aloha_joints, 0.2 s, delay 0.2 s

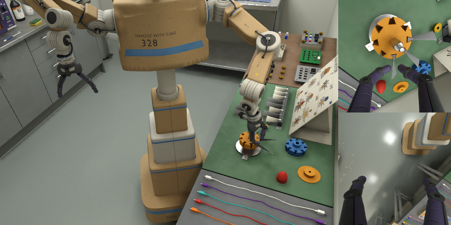R joints -15 131 20 133 -61 28 63, 272 -386 1167, 0 0 -100, 0 100 0, 126, tips 0 -74 146, 0 74 147. L joints 75 30 -110 72 -72 -17 80, 407 374 880, 1 29 -96, -58 78 23, 13, tips 0 15 146, 0 -15 147. Torso joints 639. Base. Camera 1265 -62 1809, -77 4 -63, 11 99 -8
[1.315, 0.530, -1.914, 1.265, -1.251, -0.296, 1.404, 0.11, 0.000, 0.015, 0.146, 0.000, -0.015, 0.147, -0.260, 2.285, 0.353, 2.321, -1.067, 0.487, 1.103, 1.00, 0.000, -0.074, 0.146, 0.000, 0.074, 0.147, 0.639, 0.000, 0.000, 0.000]

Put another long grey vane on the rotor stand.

[1.564, 0.685, -2.069, 1.734, -1.270, -0.291, 1.381, 0.11, 0.000, 0.015, 0.146, 0.000, -0.015, 0.147, -0.263, 2.283, 0.352, 2.324, -1.066, 0.481, 1.105, 1.00, 0.000, -0.074, 0.146, 0.000, 0.074, 0.147, 0.640, 0.000, 0.000, 0.000]
